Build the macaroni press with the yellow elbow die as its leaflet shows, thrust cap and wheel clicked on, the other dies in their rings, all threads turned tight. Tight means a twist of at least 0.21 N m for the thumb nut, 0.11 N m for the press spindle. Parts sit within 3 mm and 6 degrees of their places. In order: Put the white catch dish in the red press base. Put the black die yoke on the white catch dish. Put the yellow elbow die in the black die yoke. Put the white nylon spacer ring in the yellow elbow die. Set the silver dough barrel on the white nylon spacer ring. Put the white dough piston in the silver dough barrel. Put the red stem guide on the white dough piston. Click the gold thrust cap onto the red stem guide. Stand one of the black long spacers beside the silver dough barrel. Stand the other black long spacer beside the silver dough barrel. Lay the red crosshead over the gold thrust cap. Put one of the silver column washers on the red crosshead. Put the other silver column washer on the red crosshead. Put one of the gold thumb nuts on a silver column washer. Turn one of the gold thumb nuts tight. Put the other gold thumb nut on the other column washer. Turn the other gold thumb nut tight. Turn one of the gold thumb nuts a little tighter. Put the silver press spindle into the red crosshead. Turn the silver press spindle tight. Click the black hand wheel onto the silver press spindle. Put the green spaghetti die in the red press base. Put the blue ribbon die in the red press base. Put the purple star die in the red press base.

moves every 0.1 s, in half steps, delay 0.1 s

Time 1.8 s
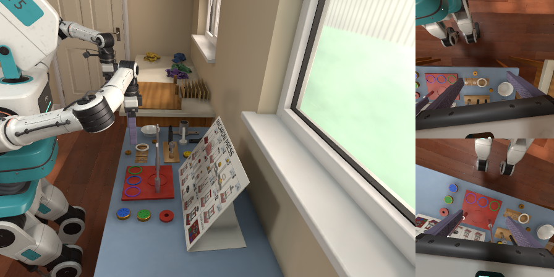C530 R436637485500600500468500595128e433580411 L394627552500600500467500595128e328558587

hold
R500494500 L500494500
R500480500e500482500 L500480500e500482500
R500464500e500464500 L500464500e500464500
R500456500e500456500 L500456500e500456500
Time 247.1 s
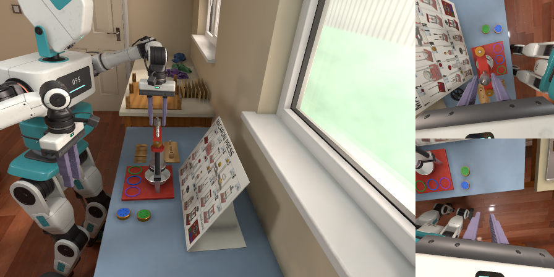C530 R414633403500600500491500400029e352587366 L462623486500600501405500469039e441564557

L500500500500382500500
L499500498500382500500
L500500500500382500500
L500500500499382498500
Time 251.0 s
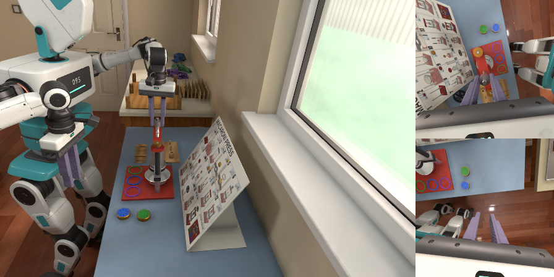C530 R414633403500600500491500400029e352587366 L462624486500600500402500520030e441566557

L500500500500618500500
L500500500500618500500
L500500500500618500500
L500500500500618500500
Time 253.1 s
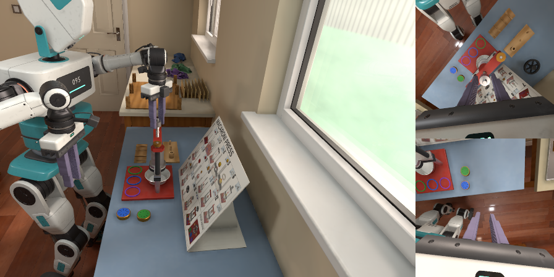C530 R414633403500600500491500400029e352587366 L462624486500600500530500595039e443572557

L500500500500390500500e494482502
L500500500500390500500
L500498500500390500500
L500500500500390500500
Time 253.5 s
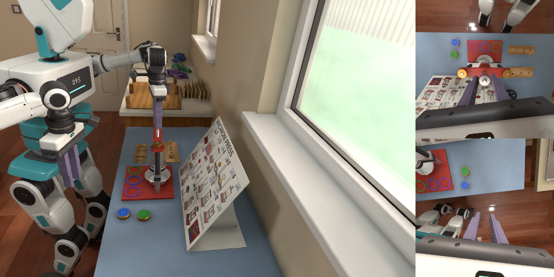C530 R414633403500600500491500400029e352587366 L462624486500600501449499586039e442569557

L500500500500390500500
L500500500500390500500
L500500500500390500500
L499500498500390500500
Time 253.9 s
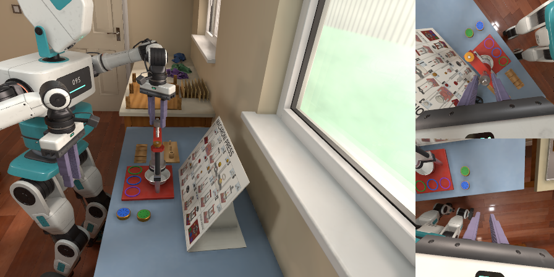C530 R414633403500600500491500400029e352587366 L462624486500600501402499520039e441567557

L500500500500390500500e493480504
L500500500500390500500
L500500500500390500500
L500500500500390500500
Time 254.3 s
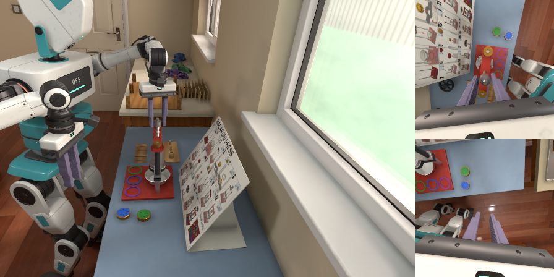C530 R414633403500600500491500400029e352587366 L462624486499600500420499440039e440563557

L500500500500390500500
L500500500502390499500
L500498500500416500500
L500500500500460500500
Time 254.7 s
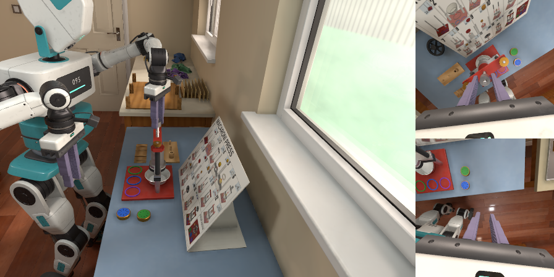C530 R414633403500600500491500400029e352587366 L462624486499600500489500401039e439560557

hold
hold
hold
L499500498500500500487
hold
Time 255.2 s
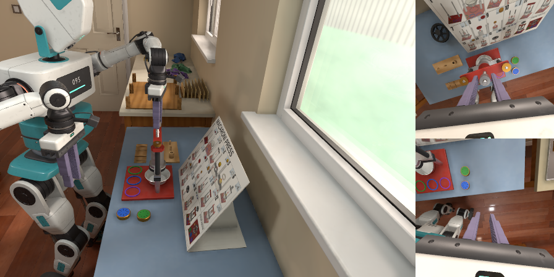C530 R414633403500600500491500400029e352587366 L462624486499600500499500400039e438559557

L500500500
hold
hold
L500500500500500500496
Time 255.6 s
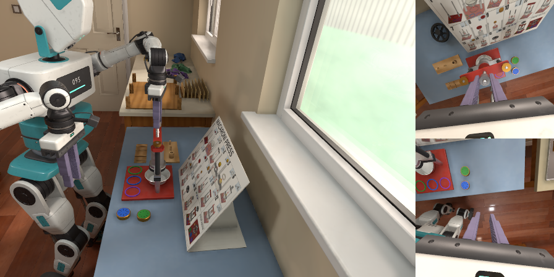C530 R414633403500600500491500400029e352587366 L462624486499600500499500400030e438559557

L500500500499526498500
L500500500500572500500
L500500500500602500500e506512500
L500500500500610500500
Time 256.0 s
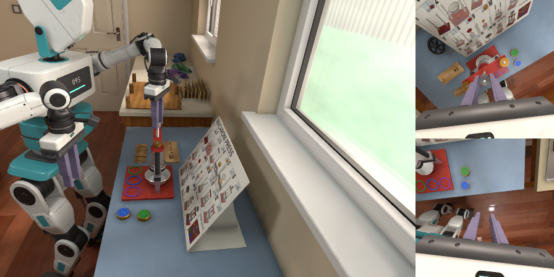C530 R414633403500600500491500400029e352587366 L462624486500600500454500411030e439561557

L500500500500612500500
L500500500498612501500
L500500500498612501500
L500500500500612500500
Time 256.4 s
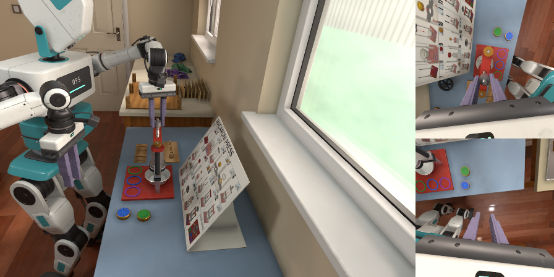C530 R414633403500600500491500400029e352587366 L462624486500600501403500476030e441565557

L500500500500612500500
L500500500500612500500
L500500500500612500500
L500500500500612500500e503508500
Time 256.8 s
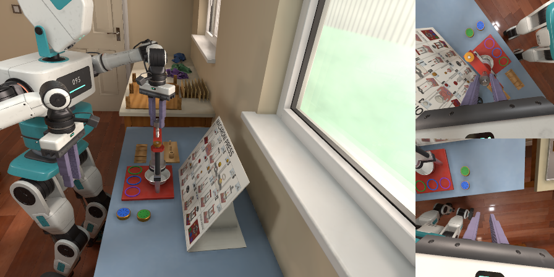C530 R414633403500600500491500400029e352587366 L462625486500600501418500558030e442569557

L500500500500612500500
L500500500500612500500
L500500500500612500500
L500500500500612500500
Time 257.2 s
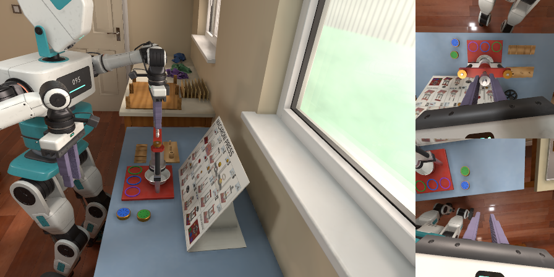C530 R414633403500600500491500400029e352587366 L462625486501600500489500599030e443572557

L500500500500612500500
L500500500500614500500
L500500500500588500500
L500500500500544500500
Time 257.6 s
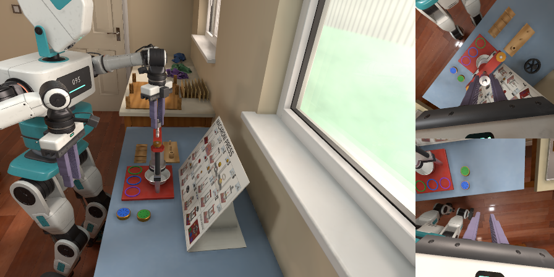C530 R414633403500600500491500400029e352587366 L462625486501600500562500579030e444574557

hold
L500500500500502500500
hold
hold
